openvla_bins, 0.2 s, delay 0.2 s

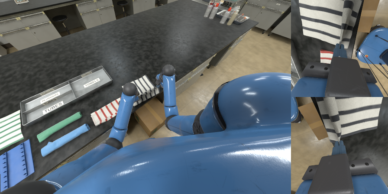R 108 -92 803, -14 30 94, -51 -84 19, 2. L -88 12 741, -2 24 97, 51 84 -19, 2. Base. Head -21 59. Camera 1505, 0 -51 -86

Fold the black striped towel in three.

123 126 139 119 132 125 4 123 126 139 117 128 126 1 128 128 128 128 128
